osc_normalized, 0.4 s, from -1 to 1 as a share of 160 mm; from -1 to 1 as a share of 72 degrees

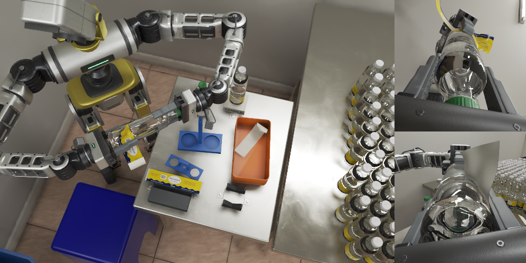R 424 -13 376, 0 100 4, 97 -1 26, 60. L 422 79 380, 0 -100 0, 0 0 100, 58. Base. Camera 932 -62 1393, -38 20 -90, 47 88 0

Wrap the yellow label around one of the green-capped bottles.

[0.000, 0.000, 0.000, 0.000, 0.000, 0.000, 0.62, 0.000, 0.000, 0.000, 0.002, 0.001, 0.000, 0.12, 0.000, 0.000, 0.000]
